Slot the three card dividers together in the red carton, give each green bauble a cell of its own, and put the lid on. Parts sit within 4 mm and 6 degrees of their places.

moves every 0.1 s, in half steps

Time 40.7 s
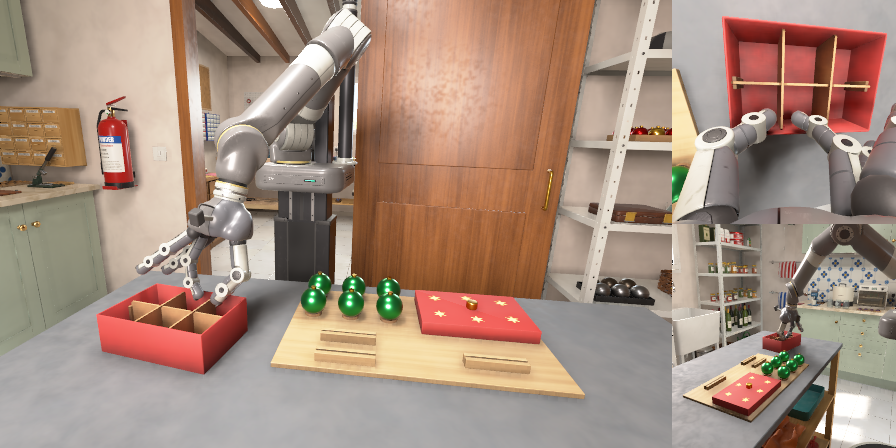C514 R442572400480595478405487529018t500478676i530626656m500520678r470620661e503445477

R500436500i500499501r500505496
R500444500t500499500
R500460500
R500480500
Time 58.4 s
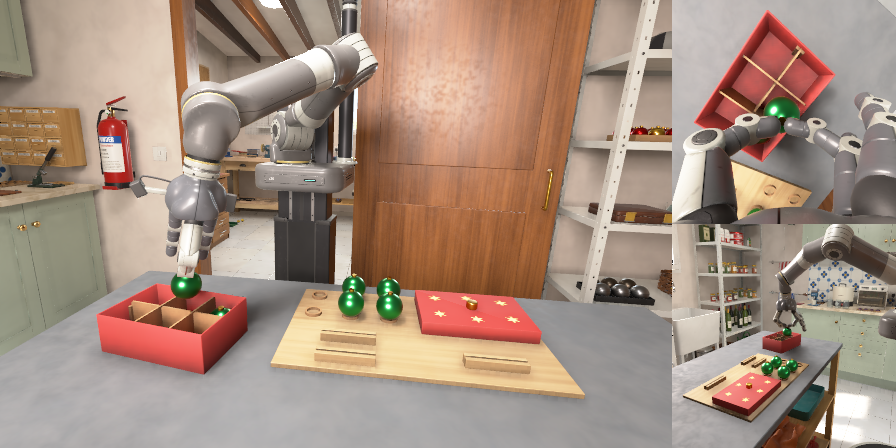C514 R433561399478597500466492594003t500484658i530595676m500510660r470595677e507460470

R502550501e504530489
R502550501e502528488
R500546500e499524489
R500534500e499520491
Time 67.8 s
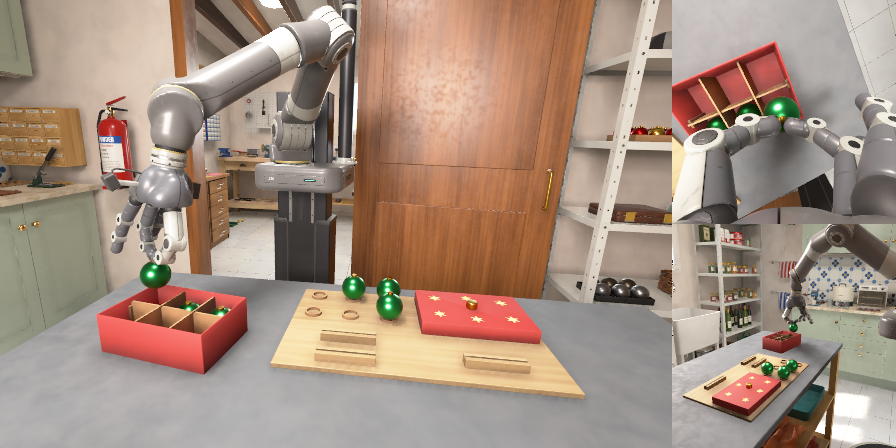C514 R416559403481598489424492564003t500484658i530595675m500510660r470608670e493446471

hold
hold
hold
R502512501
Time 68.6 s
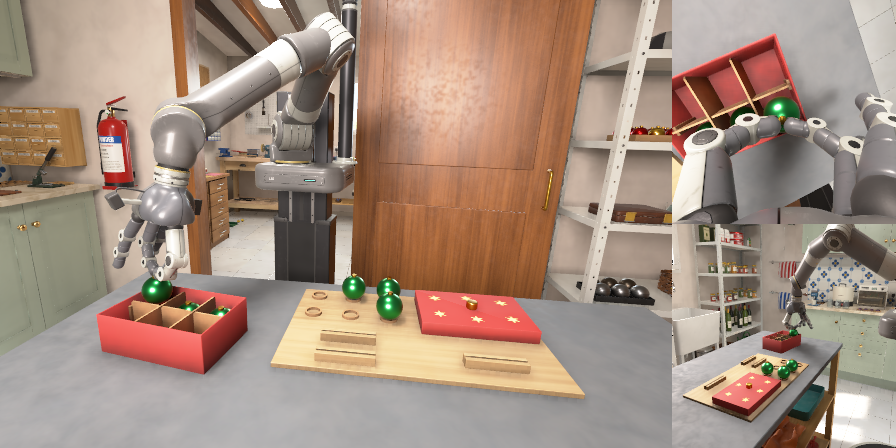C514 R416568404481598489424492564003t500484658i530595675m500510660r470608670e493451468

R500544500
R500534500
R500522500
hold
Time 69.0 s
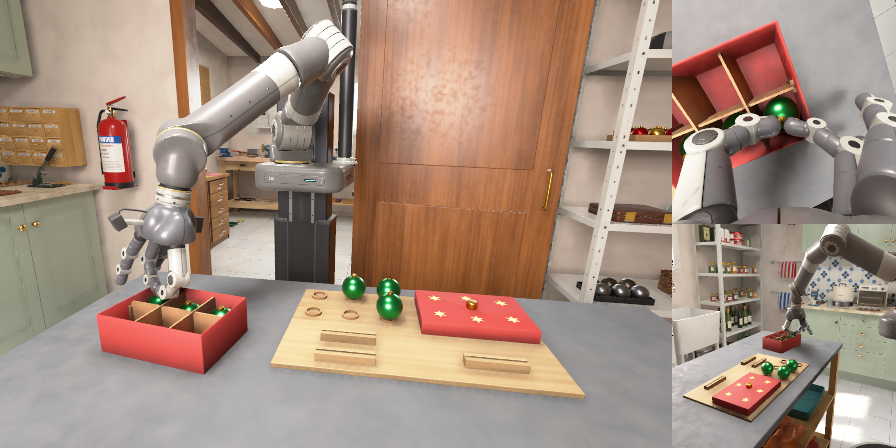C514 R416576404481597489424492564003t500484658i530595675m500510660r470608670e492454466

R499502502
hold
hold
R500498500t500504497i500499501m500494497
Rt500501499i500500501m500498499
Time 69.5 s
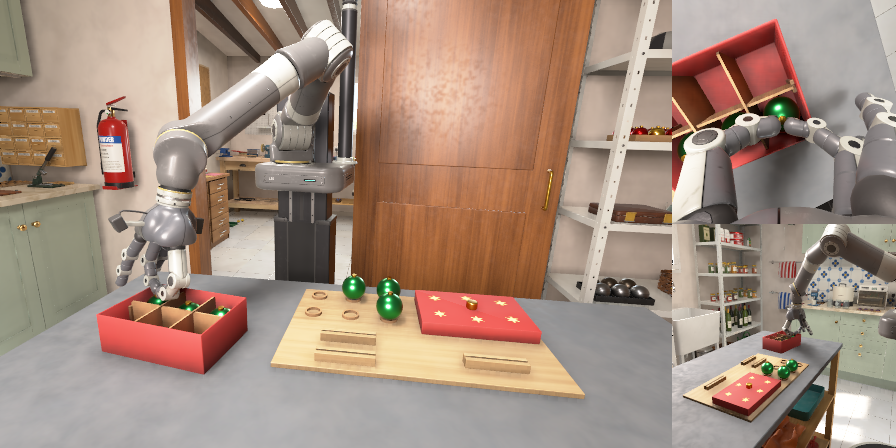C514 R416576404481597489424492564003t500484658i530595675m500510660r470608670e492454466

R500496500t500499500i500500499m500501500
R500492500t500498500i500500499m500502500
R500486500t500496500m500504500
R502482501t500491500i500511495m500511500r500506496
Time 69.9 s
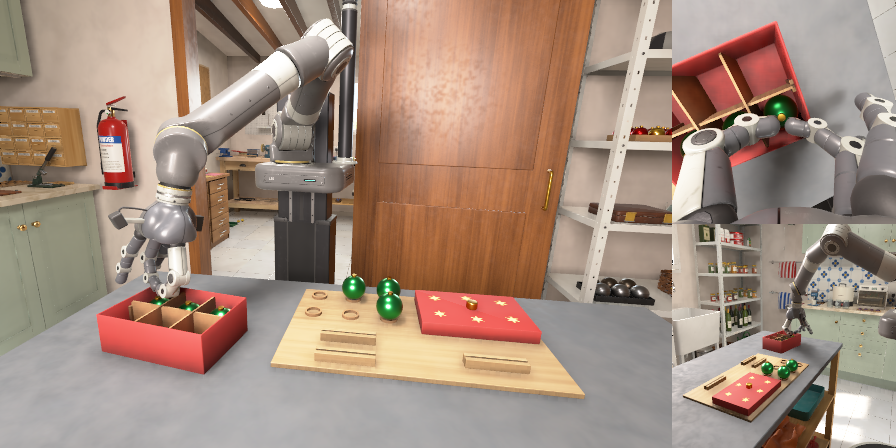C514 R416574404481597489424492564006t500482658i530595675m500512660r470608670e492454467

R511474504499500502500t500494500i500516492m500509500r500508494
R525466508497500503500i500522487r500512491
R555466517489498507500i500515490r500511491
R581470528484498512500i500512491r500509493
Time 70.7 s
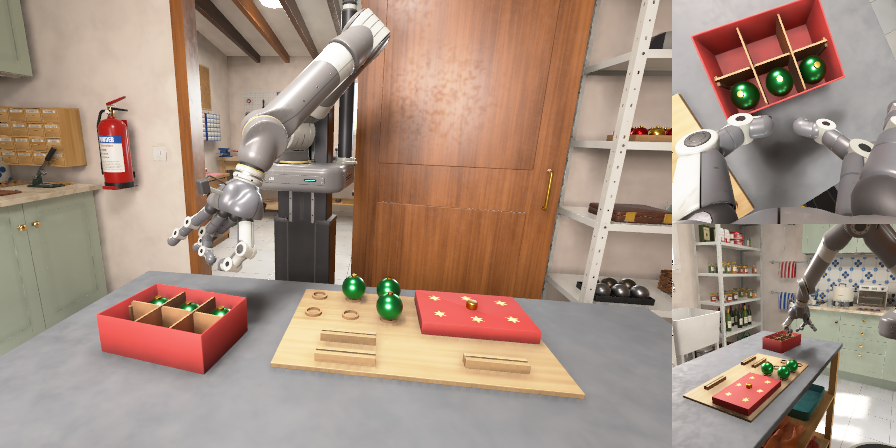C514 R445564413468590470422493563021t500476658i530624658m500521661r470622659e518441492

R603498532486498512500r500504496
R603502532489498507500
R601502532498498499500
R602502530509498492500
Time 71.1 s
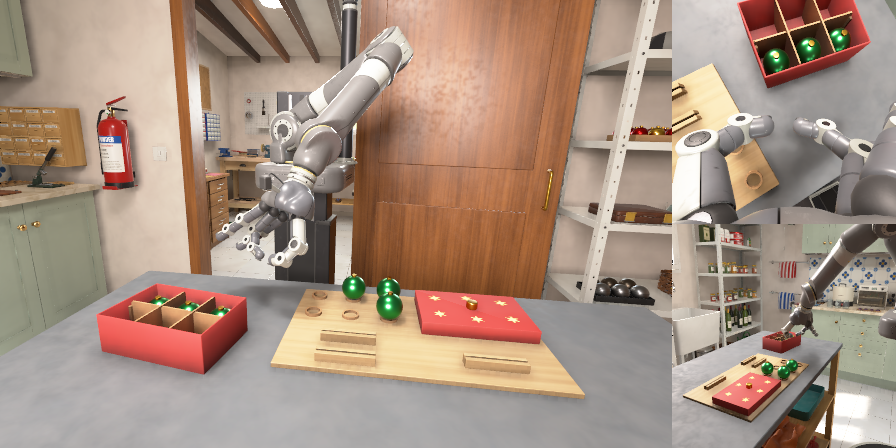C514 R468564420464586463422495562021t500476658i530625657m500521661r470622660e536445511

R600502529516500488500
R600502527519500485500
R600504527520498483500
R598504527522498482500
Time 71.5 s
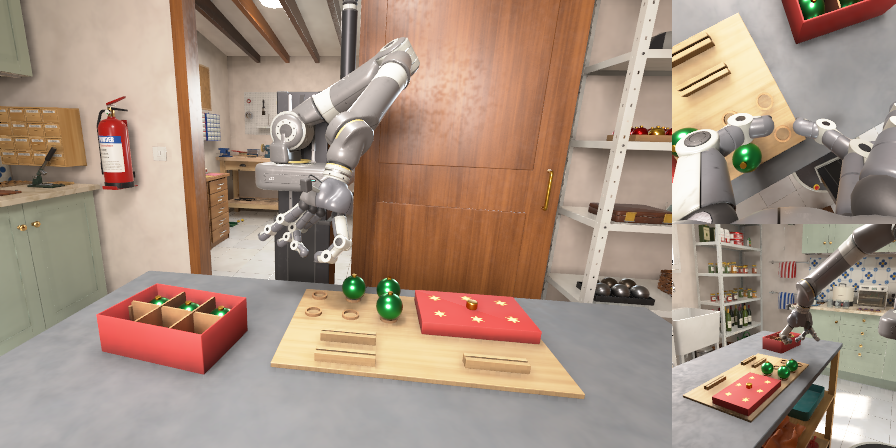C514 R490564427473593473421495561021t500476658i530625657m500521661r470622660e542447522

R596510528522500482500
R588514526519500485500
R565520519512500489500
R541522511506500494500
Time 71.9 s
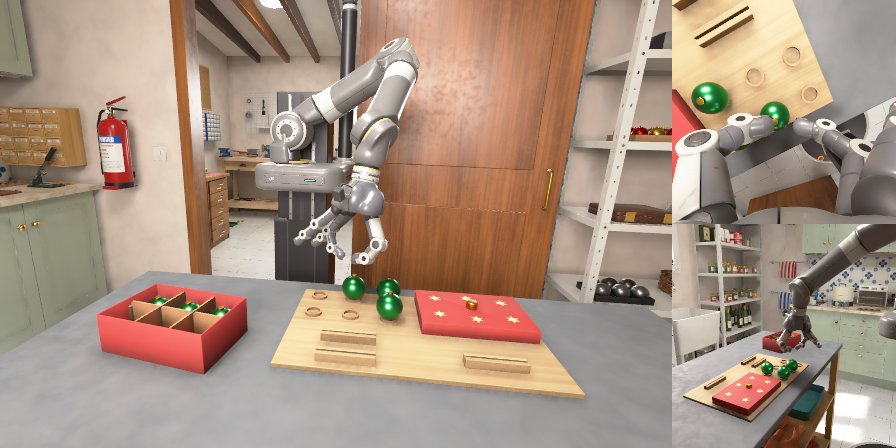C514 R508567432482597484420495560021t500476658i530625657m500521661r470622660e543447524

R520514504
hold
hold
hold
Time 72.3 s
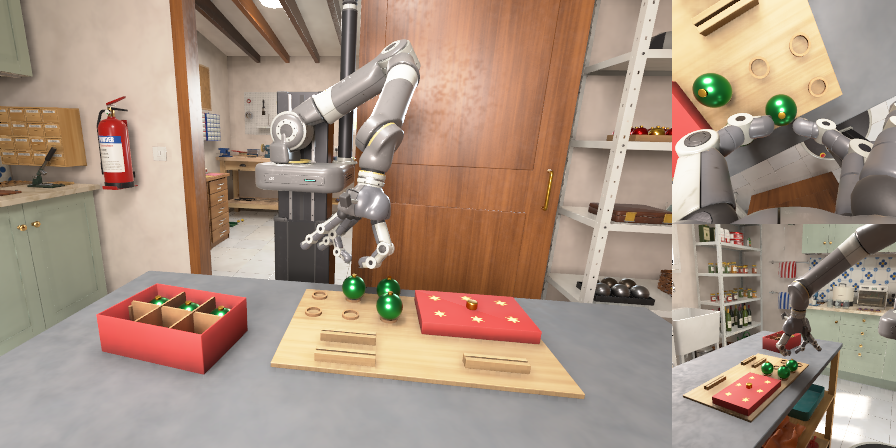C514 R512569433484598486420495560021t500476658i530625657m500521661r470622660e543448524

hold
R498512499
R497522501
R498526499
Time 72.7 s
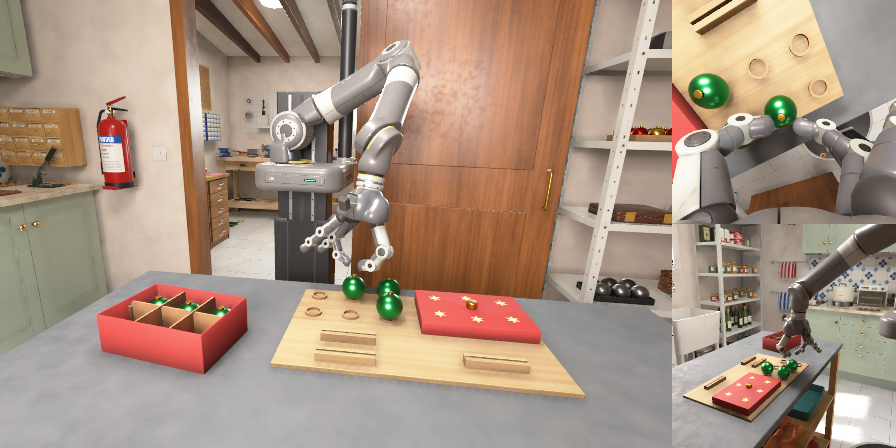C514 R511572433484598486420495560021t500476658i530625657m500521661r470622660e544449522

R500522500e508518494
R500516500
R500512500
R500506500
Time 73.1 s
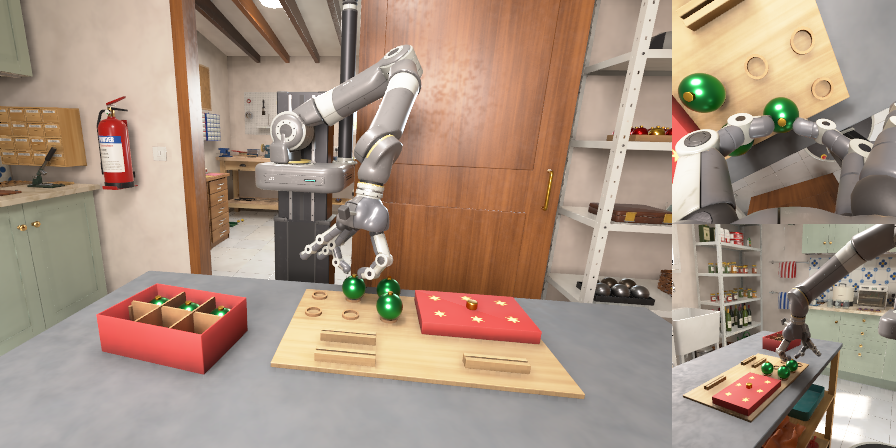C514 R511576433484598486420495560021t500476658i530625657m500521661r470622660e545452521

R499502502
hold
R500500500
Rt500505500m500495500r500503497
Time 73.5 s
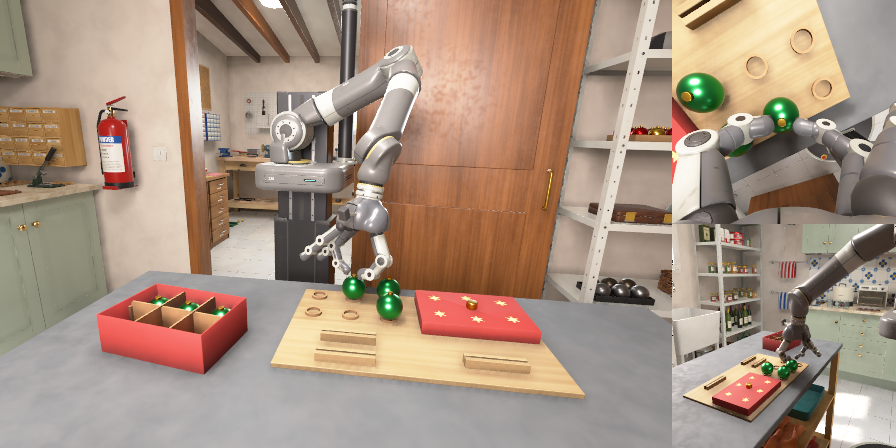C514 R511576433484598486420495560021t500476658i530625657m500521661r470622660e545452521

Rm500494500
Rt500505500
Rt500504500m500494500
Rt500503500m500494500
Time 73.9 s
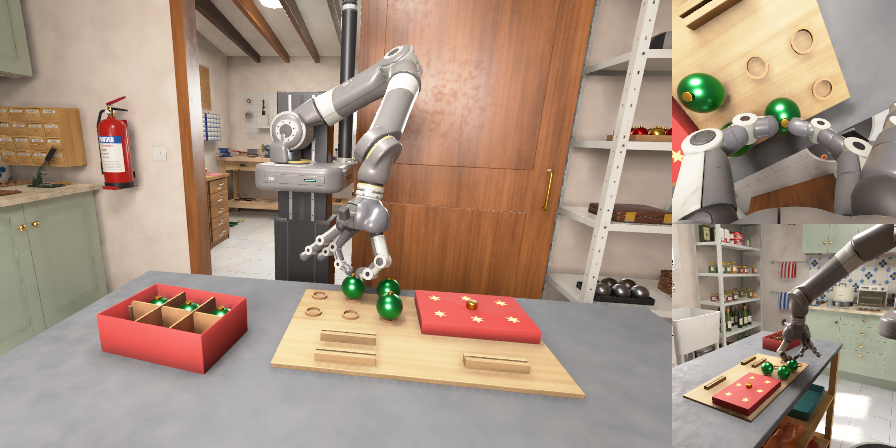C514 R511576433484598486420496560010t500481658i530625657m500515661r470621660e545452521

Rt500503500m500494500
Rt500504500m500494500
Rt500504500m500499499
Rt500500499m500498498
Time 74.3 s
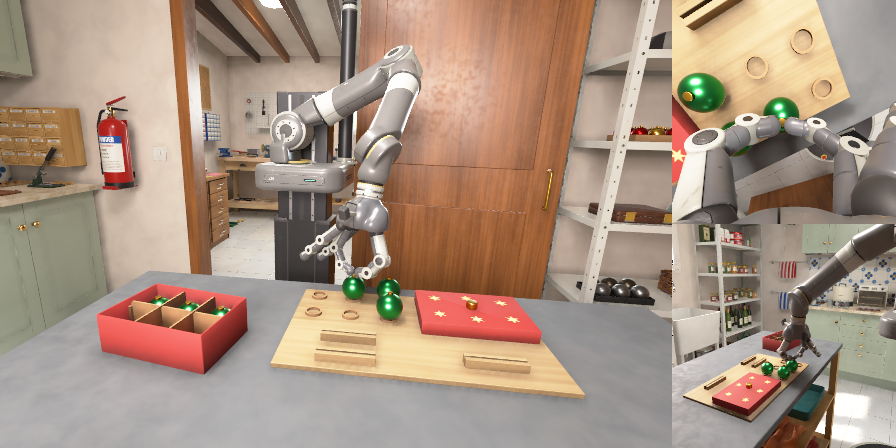C514 R511576433484598486420496560003t500484658i530625657m500511661r470621660e545452521

Rt500501498i500497502m500495497r500502498
Rt500501498i500494505m500494497r500499501
Rt500502498i500493506r500497502
Rt500503498i500492506m500494497r500496503
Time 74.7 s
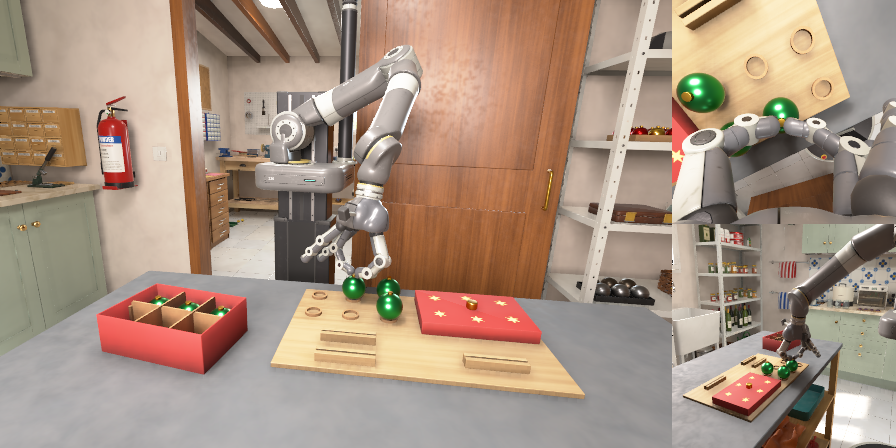C514 R511576433484598486420495560003t500483658i530619662m500510660r470618663e545452521

Rt500504498i500492506m500493497r500495504
Rt500505498i500492506r500492506
R500498500i500492505m500492496r500492506
R500486500i500492505
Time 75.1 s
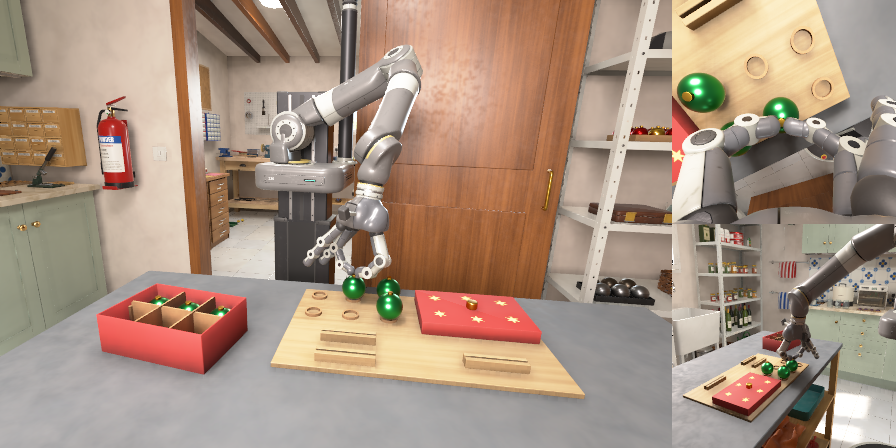C514 R511576433484598486420495560003t500483658i530609669m500510660r470610669e545452521

R496468499500498500500i500492505r500496503
R487442496500492500500i500492505r500498501
R472426489500484500500i500492504r500499500
R449426476500474500500
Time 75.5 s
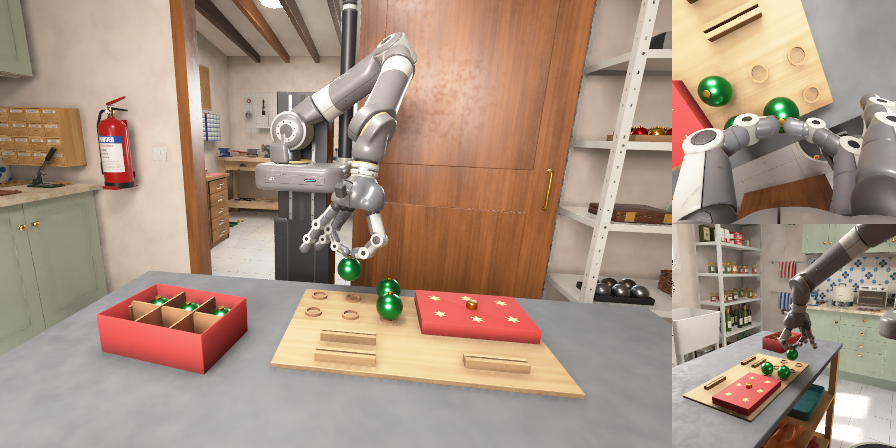C514 R507562432486598484415496553003t500483658i530599674m500509660r470604673e540444523

R427436465502466501500
R412452460501464503500t500505497i500496501
R406466458501466503500
R404476457500466500500
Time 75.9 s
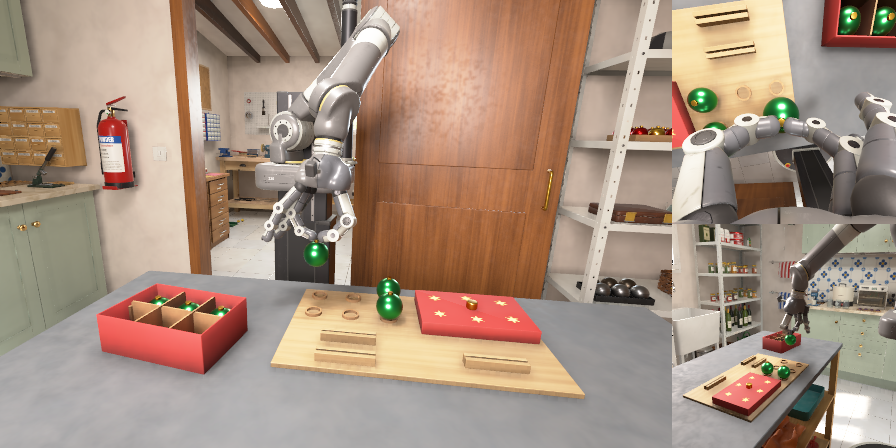C514 R488553422489598482404494528003t500483658i530594676m500509660r470602674e525431514

R403484455500464500500
R401490454499464502500
R401492454499464502500
R403496455500464500500
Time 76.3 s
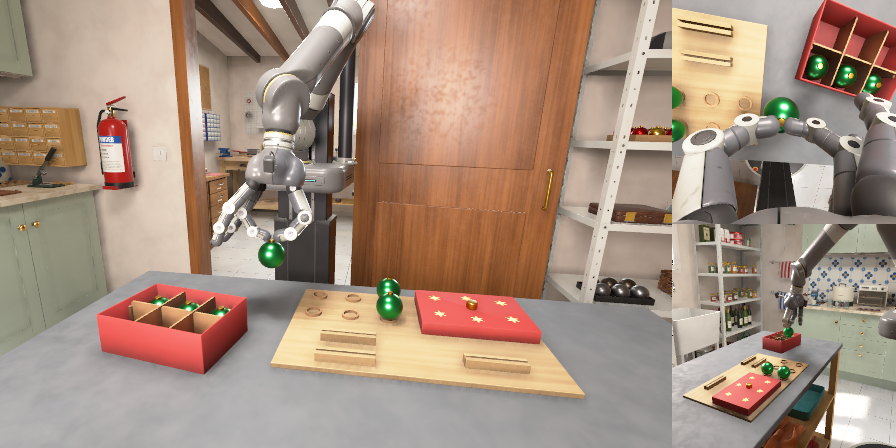C514 R466551412494598480400494500003t500483658i530594676m500509660r470602674e507425500

R401498456498466499500
R401500456498466499500
R403500455499464502500e424512447
R401502454499464502500e426520447
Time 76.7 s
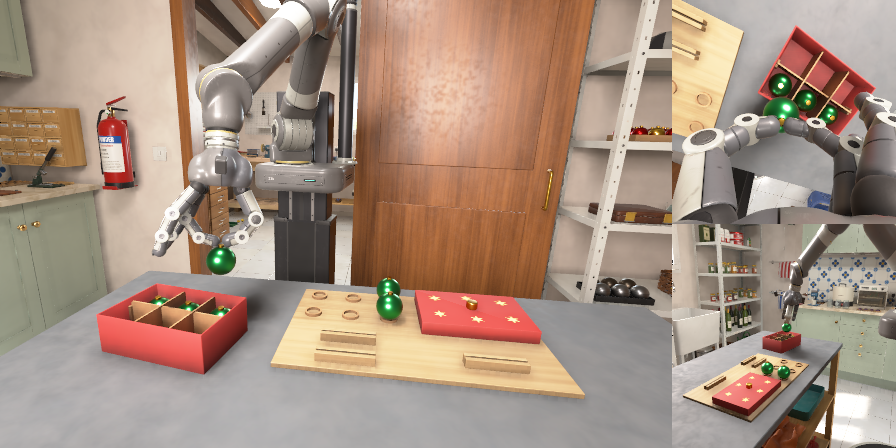C514 R447551403498598479403493476003t500483658i530594676m500509660r470602674e489426488

R401504454498464499500e421522450
R401508456498464499500
R401510456497466501500
R407518456497468501500
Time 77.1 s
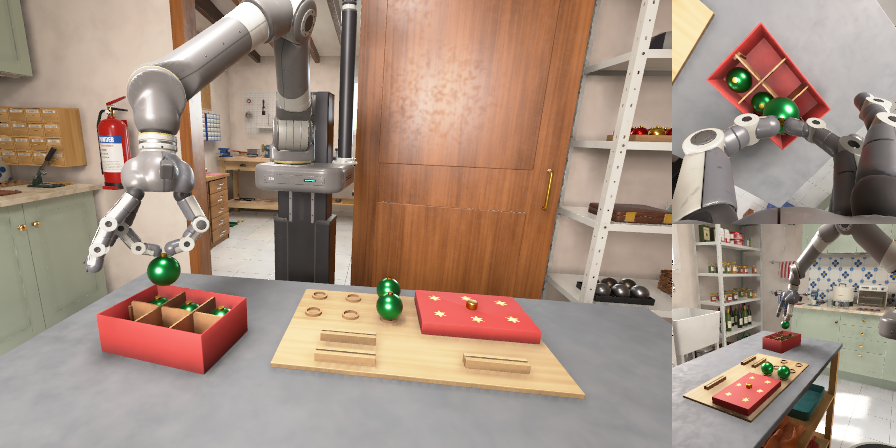C514 R423553392504598479415493448003t500483658i530594676m500509660r470602674e471433476

R416524461498472499500
R441530473498484499500
R467530485498494499500
R492520493
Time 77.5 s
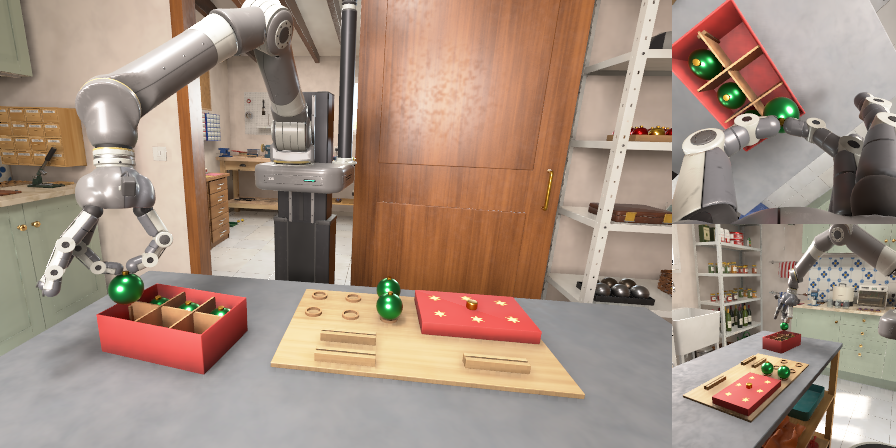C514 R411559387508598480422493438003t500483658i530594676m500509660r470602674e459441469

hold
R500500500m500493497
hold
R499502502
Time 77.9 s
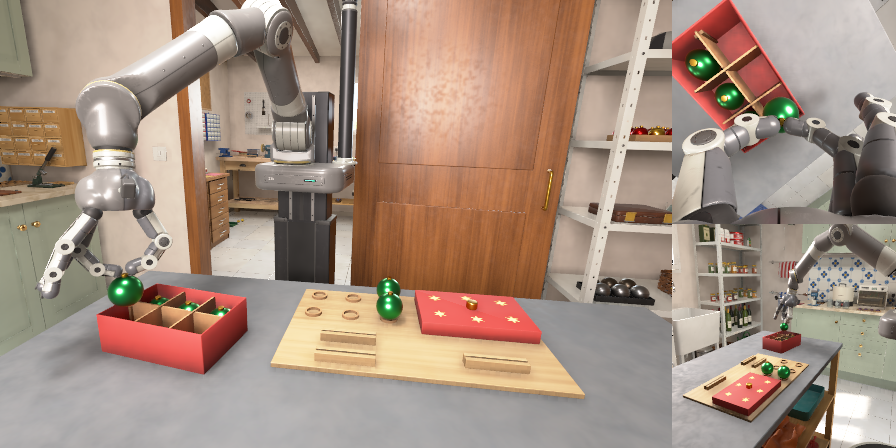C514 R411559387507598479421493439003t500483658i530594676m500509660r470602674e458442469

R501514503
R501528504
R501542504499500502500
R499548502
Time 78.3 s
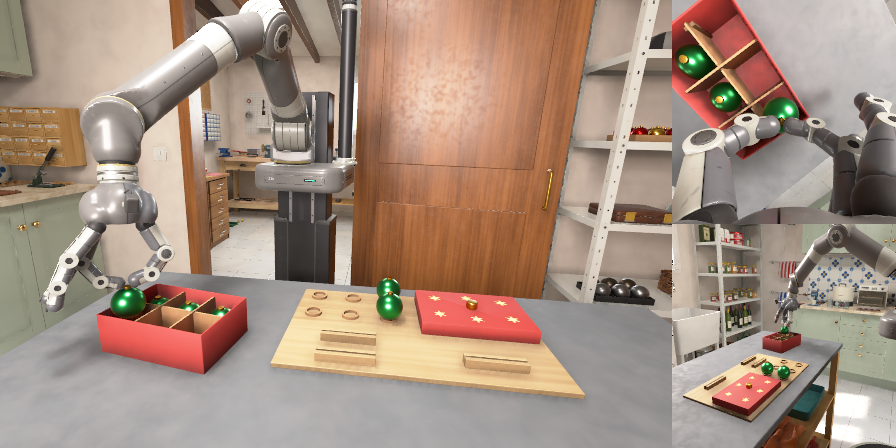C514 R412567387507598479422492439003t500483658i530594676m500509661r470602674e458444467

R500550500
R500544500
R499532502
R500520500
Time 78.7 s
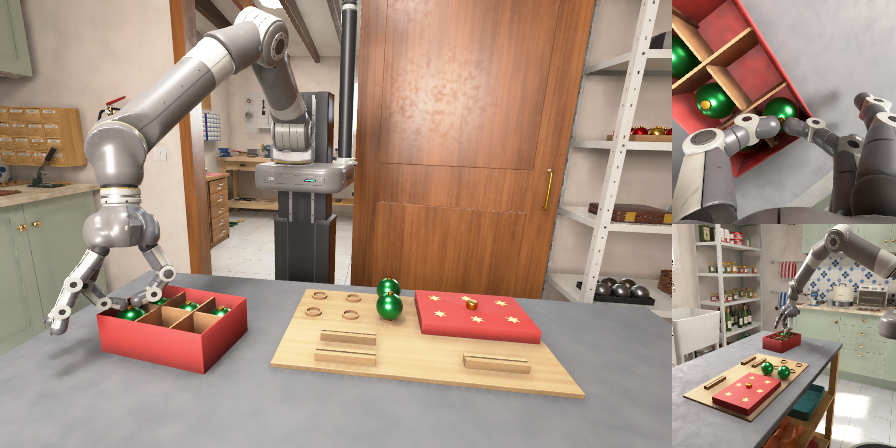C514 R411575387507598479421492439003t500483658i530594676m500509661r470602674e456449464

R500510500
hold
hold
hold
Rt500504497m500495497r500505497
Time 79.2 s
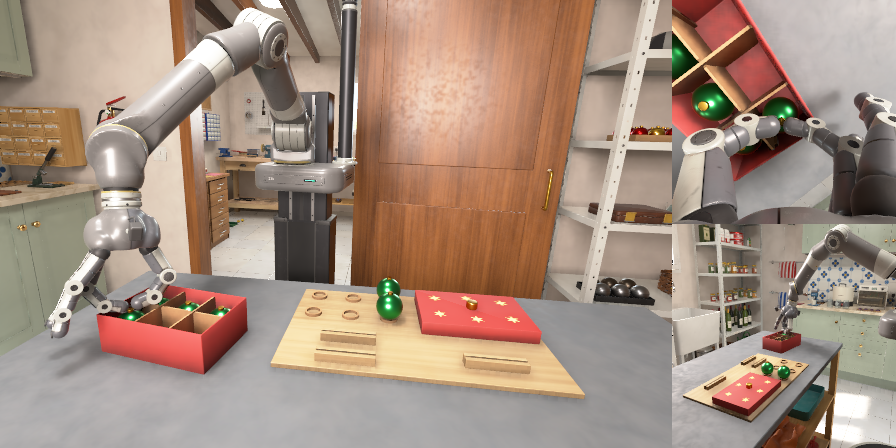C514 R411576387506598479421492439003t500483658i530594676m500509661r470602674e456449464

R500498500t500501499m500498499r500502499
R500494500t500499500m500501500r500501500
R500492500t500498500m500502500
R500488500t500496500m500504500
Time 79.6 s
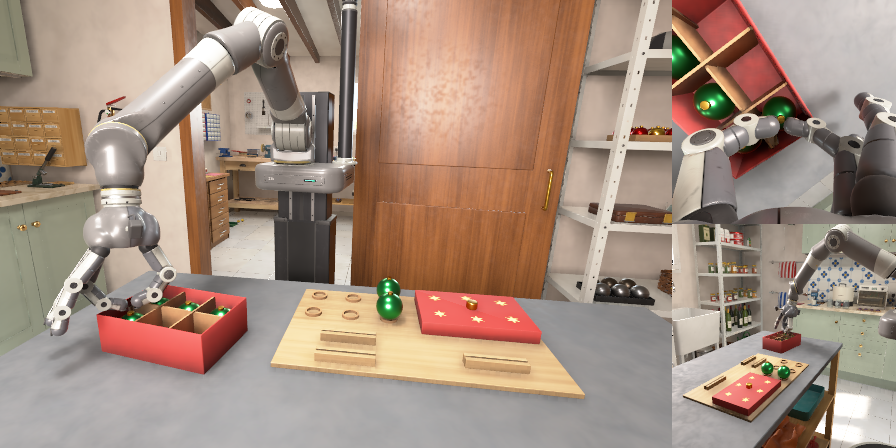C514 R411575387506598479421492439005t500482658i530594676m500510661r470602674e456449464

R500482500t500491500i500511495m500511500r500508495
R504468501t500495500i500520489r500513491
R512458502499500497500e517476514
R543456509494500494500i500515490r500513490
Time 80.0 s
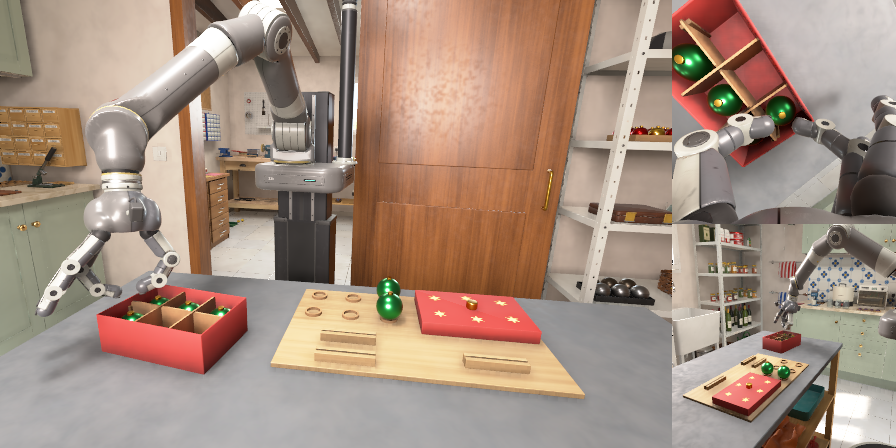C514 R414567388508597477421492439021t500476658i530612666m500520661r470611668e458445467

R574462517490498491500i500511492r500512490
R594470521485498487500i500509493r500510492
R600480523484498484500i500507495
R602488524484496484500i500505496r500505496
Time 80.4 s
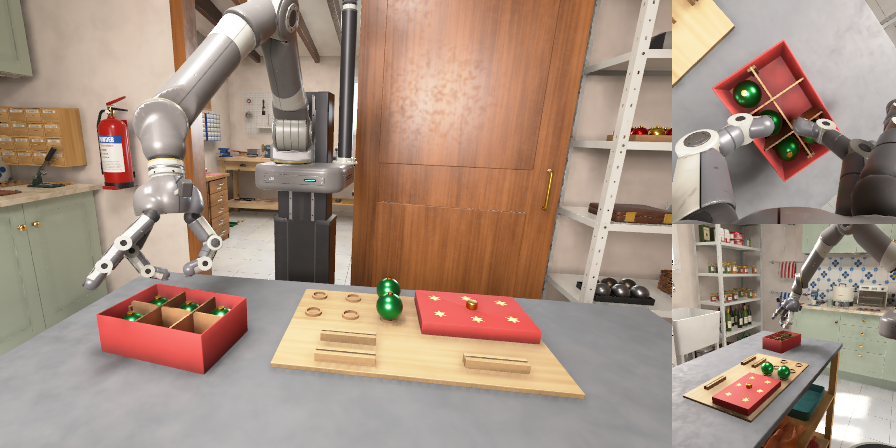C514 R435562392517593467422492438021t500476658i530624658m500521661r470621660e461432476

R602494522482496484500r500504496
R602496522484496484500
R602498524486496485500i500502498r500503497e497474529
R604498522487498488500r500503497
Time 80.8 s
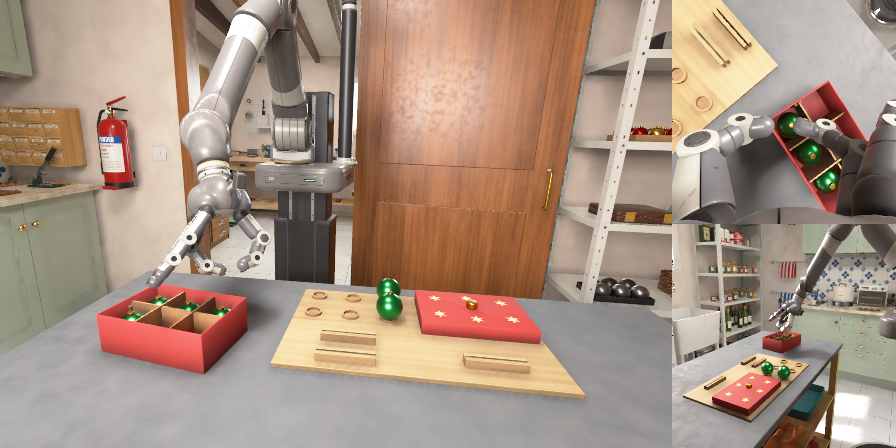C514 R458561397528586456422493437021t500476658i530622659m500521661r470621660e460425484

R604500522490498491500
R604500522499498496500
R605500520506498502500r500503497
R603500518510500507500
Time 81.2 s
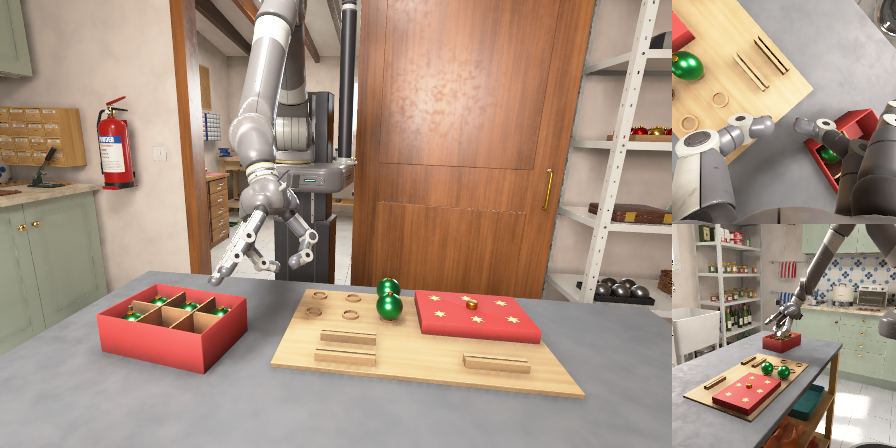C514 R481561402529586457423494437021t500476658i530623659m500521661r470620661e466421488

R598500516514500509500
R589500516515500511500r500503497
R583502516515500511500e579506514
R586504514515498511500r500503497e574510513
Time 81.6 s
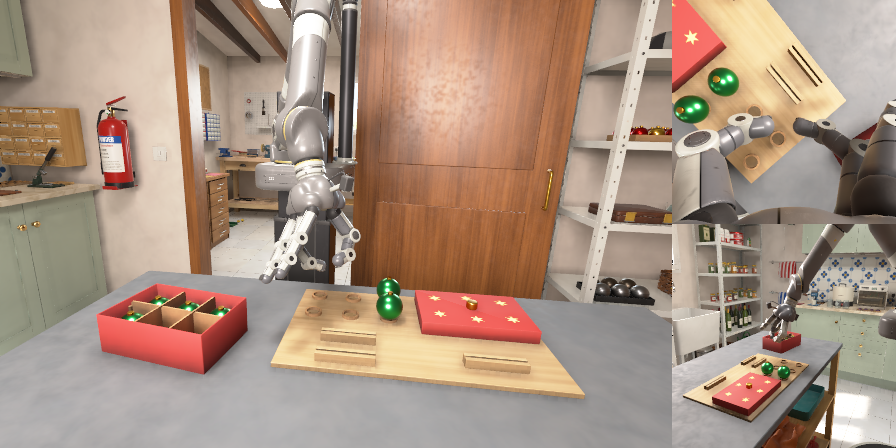C514 R501561405522592467423495436021t500476658i530623659m500521661r470618663e483421491

R592506514515500513500r500503497e582518513
R601512517517500514500r500503497e588526513
R601518519517500514500e593536510
R589524516515500513500r500505496e586542506
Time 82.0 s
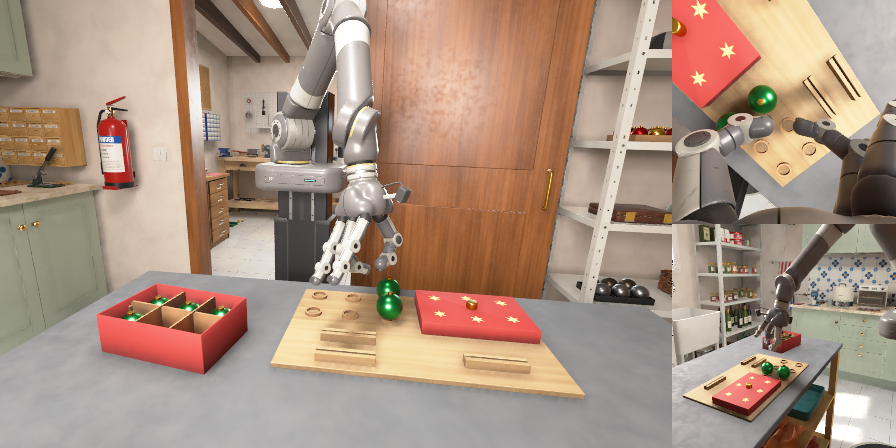C514 R519564409514596477424496435021t500476658i530623659m500521661r470616665e502427494

R562530511510500507500r500506495e559536500
R532530506e531524495
R511516504500500500500r500505496e510510495
Rr500505496
